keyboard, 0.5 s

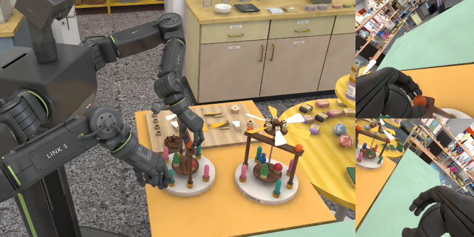R -64 575 587, 0 100 0, 100 0 -9, 30, tips 12 18 104, 20 61 105, 6 60 105, -8 34 55, -18 33 50. L 38 687 885, 0 100 0, -82 0 57, 15, tips 13 -25 104, 20 -52 105, 5 -54 105, -8 -34 48, -18 -34 44. Base. Camera 909, 0 56 83, 100 1 0

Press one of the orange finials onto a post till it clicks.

L> f8 x15
